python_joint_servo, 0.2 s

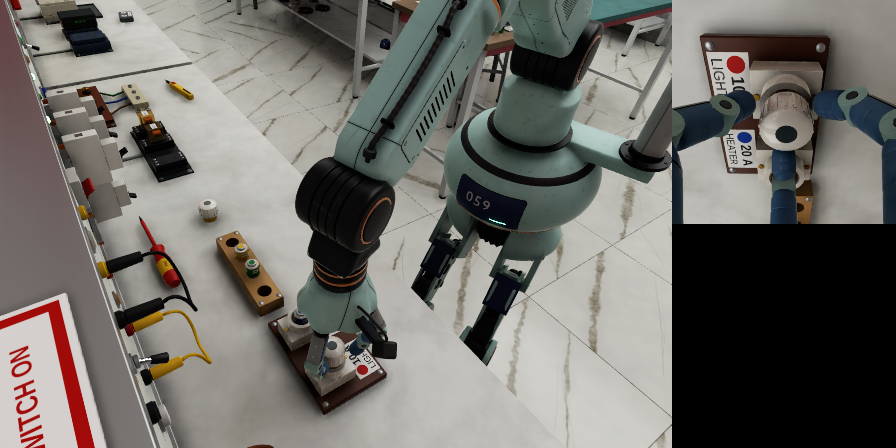R joints 0 44 78 0 50 47, 580 1 81, 0 -1 -100, 69 -73 0, 43, tips 0 -30 146, 26 15 146, -25 14 147. Torso joints 278. Base. Camera 856 199 607, -60 -45 -67, -64 77 5
arm.servo_j([-0.004, 0.769, 1.367, -0.009, 0.875, 0.824])
arm.gripper.move(0.043)
arm.move_thumb(0.000, -0.030, 0.146)
arm.move_index(0.026, 0.015, 0.146)
arm.move_middle(-0.025, 0.014, 0.147)
torso.move(0.278)
base.move(0.000, 0.000, 0.000)

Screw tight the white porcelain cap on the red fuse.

arm.servo_j([-0.004, 0.766, 1.373, -0.010, 0.869, 0.362])
